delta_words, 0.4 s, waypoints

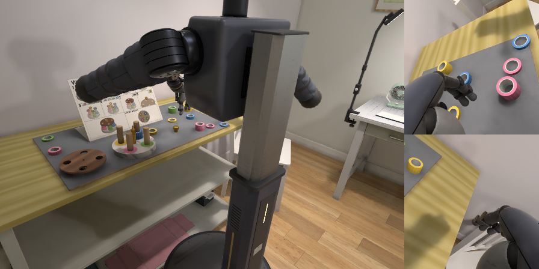R 267 340 1321, 0 100 0, -64 0 77, 96, tips 15 -12 123, 21 106 124, 4 106 125, -13 107 122, -28 104 102. L -65 422 1082, 0 100 -1, -35 -1 -94, 59, tips 15 -10 124, 23 -84 125, 7 -84 125, -10 -40 66, -21 -39 60. Base. Camera 550, 2 45 89, 100 -4 0

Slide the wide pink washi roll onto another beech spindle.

R right 0 L right 76 down 51 away 43 ccw 5 close 1t500500500i500500500m500500500r500500500l500500499 B500500500
